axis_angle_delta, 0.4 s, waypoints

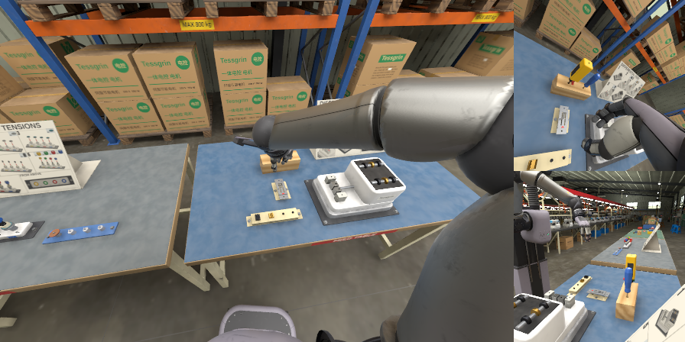R 507 -44 275, 0 0 -100, 87 -49 0, 28, tips 13 19 105, 20 59 106, 5 59 105, -9 34 55. Base. Camera 130 3 654, 67 3 -74, 5 -100 0

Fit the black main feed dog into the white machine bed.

position: -2.6 2.4 -9.1; rotation: 0.00 -0.01 -1.00 20.6; gripper: 1.2; thumb: 0.1 0.6 -0.1; index: 0.0 -0.3 -0.1; middle: 0.0 -0.4 -0.1; ring: 0.0 0.0 -0.1
base: 0.0 0.0 0.0
